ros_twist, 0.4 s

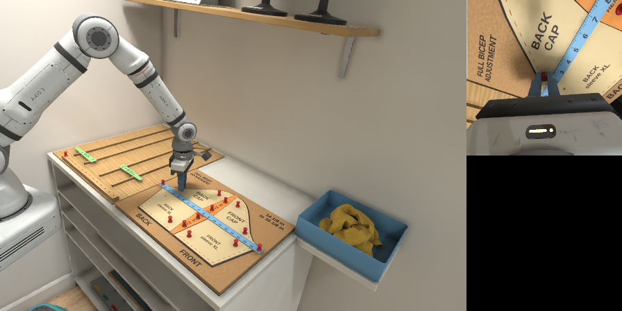R 477 -329 42, 0 0 -100, -98 -18 0, 12. Base. Camera -355 -787 665, 85 28 -45, 36 -93 10

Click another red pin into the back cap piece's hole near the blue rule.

twist: {linear: {x: 0.000, y: -0.001, z: -0.021}, angular: {x: 0.00, y: 0.00, z: 0.00}}
gripper: {position: 0.000}
cmd_vel: {linear: {x: 0.000, y: 0.000}, angular: {z: 0.000}}
